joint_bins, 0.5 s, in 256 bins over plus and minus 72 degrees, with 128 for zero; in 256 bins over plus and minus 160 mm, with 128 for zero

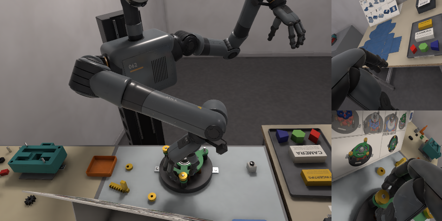R joints 108 39 -112 75 -70 101 -19, 534 -124 76, 2 1 -100, -42 -91 -2, 35, tips 16 21 123, 26 73 124, 6 73 124, -13 40 66. L joints -1 64 56 123 80 -113 11, 371 504 281, 0 0 -100, -100 0 0, 96, tips 17 13 122, 29 -106 123, 6 -107 125, -18 -107 121. Torso joints 587. Base. Camera 941 -356 663, -73 36 -58, 52 85 -12

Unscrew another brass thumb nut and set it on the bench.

113 133 132 107 170 129 201 95 128 128 128 128 128 128 128 128 128 128 128 128 128 128 128 128 128 128 128 255 128 128 128 128 128 128 128 128 128 128 128 128 129 128 128 128
